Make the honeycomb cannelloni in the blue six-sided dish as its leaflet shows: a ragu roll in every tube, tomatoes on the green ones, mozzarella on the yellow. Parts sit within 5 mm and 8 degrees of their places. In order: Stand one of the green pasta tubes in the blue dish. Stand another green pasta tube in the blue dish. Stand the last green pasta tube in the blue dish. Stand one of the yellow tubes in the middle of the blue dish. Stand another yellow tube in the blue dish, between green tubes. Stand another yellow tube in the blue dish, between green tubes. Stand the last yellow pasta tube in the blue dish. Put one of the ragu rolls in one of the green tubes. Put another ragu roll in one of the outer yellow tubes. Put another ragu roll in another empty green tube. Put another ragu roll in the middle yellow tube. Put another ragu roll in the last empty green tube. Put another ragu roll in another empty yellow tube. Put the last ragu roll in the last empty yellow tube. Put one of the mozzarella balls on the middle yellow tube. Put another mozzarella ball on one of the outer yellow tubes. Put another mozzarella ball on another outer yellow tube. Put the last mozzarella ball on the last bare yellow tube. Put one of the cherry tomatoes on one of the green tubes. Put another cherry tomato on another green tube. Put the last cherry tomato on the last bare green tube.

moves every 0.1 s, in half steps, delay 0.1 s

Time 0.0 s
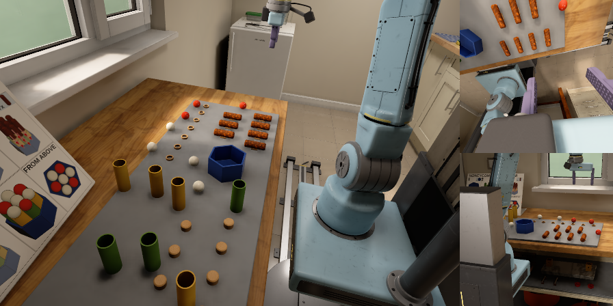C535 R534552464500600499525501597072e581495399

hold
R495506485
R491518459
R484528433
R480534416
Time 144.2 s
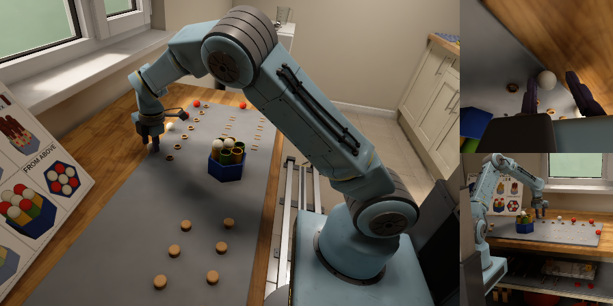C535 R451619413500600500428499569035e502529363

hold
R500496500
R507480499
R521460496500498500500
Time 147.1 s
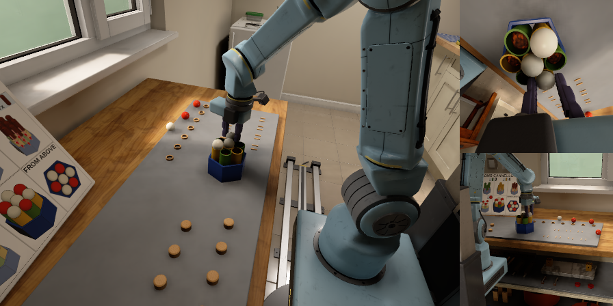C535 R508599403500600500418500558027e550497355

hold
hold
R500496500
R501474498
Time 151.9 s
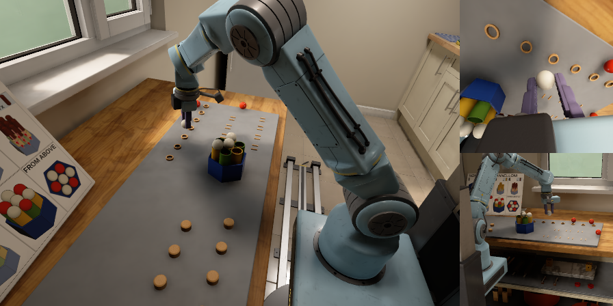C535 R477604424499600501467499594027e515517361

R561464430498534499500e556450438
R563466431500534500500e564452440
R563464431500534500500
R564462429498536499500
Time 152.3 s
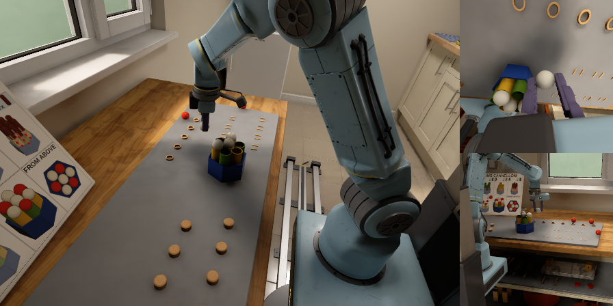C535 R491596409499600501492499600027e529505348

R561464430498536499500
R560466432499534497500e617454488
R556478437499534497500e623458512
R549494449500532500500
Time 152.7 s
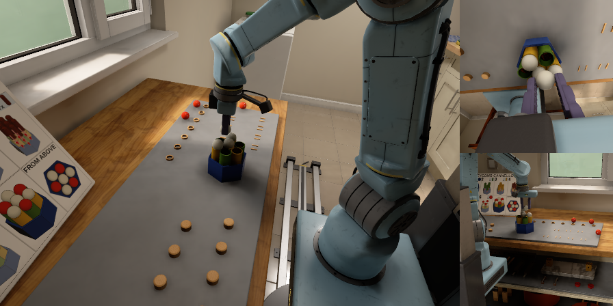C535 R504589394500600500519500598027e553496344

R529522466500526500500
R512542486500520500500
R502544494499514497500
R501532498500508500500
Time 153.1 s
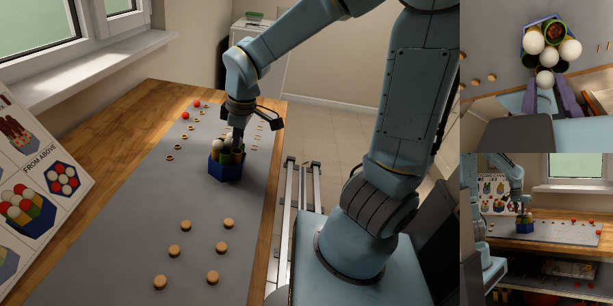C535 R508596389500600500535500594027e554496343

R500516500500504500500
hold
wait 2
R500500500
hold
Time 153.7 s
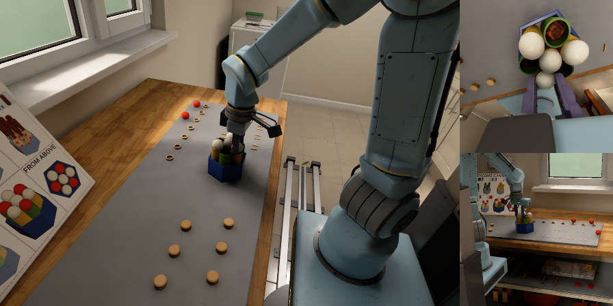C535 R508598389500600500536500593027e552496343

hold
R500502500
R500506500
R498506499
R498504499500500500508
hold
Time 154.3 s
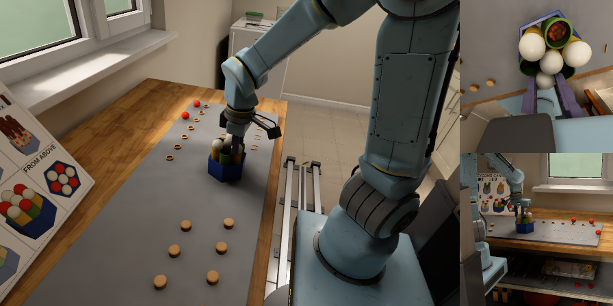C535 R508599389500600500536500593029e551496343

R502500501
hold
R500496500
R499474497
